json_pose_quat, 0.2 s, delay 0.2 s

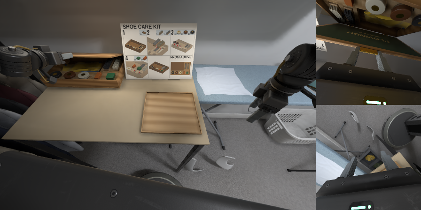R 432 -299 1021, 0 0 -100, -91 41 0, 70. L 560 546 1097, 91 13 -39, -15 99 0, 50. Base. Head 10 52. Camera 126 14 1379, 61 11 -79, 18 -98 0
{"right": {"position": [0.432, -0.299, 1.021], "rotation": [0.000, -0.545, 0.839, 0.000], "gripper": 0.070}, "left": {"position": [0.560, 0.546, 1.097], "rotation": [0.553, -0.061, 0.830, 0.040], "gripper": 0.050}, "base": [0.000, 0.000, 0.000], "head": [0.176, 0.907]}

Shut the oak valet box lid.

{"right": {"position": [0.430, -0.300, 1.021], "rotation": [0.001, -0.545, 0.839, 0.000]}, "left": {"position": [0.533, 0.542, 1.022], "rotation": [0.480, -0.066, 0.874, 0.033], "gripper": 0.038}}
